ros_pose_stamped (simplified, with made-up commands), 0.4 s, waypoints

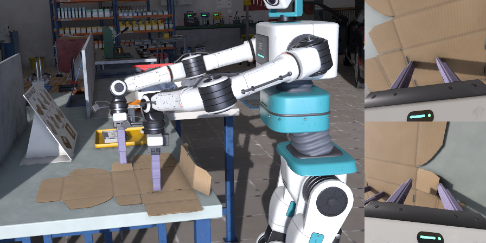R 625 -105 829, -4 27 -96, 11 -96 -27, 80. L 505 107 815, 1 0 -100, 5 -100 0, 70. Base. Camera 472 1609 1355, -4 -97 -22, -100 5 -4
right_pose: {position: {x: 0.6252, y: -0.1046, z: 0.8293}, orientation: {x: -0.989, y: -0.060, z: 0.010, w: 0.137}}
right_gripper: {position: 0.0805}
left_pose: {position: {x: 0.5053, y: 0.1073, z: 0.8149}, orientation: {x: 1.000, y: 0.023, z: 0.005, w: 0.000}}
left_gripper: {position: 0.0696}
base: {forward: 0.0000, left: 0.0000, turn_left: 0.000}

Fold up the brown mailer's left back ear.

right_pose: {position: {x: 0.6237, y: -0.0858, z: 0.8630}, orientation: {x: -0.983, y: -0.060, z: 0.010, w: 0.172}}
right_gripper: {position: 0.0703}
left_pose: {position: {x: 0.5018, y: 0.1084, z: 0.8050}, orientation: {x: 1.000, y: 0.021, z: 0.001, w: -0.001}}
left_gripper: {position: 0.0699}
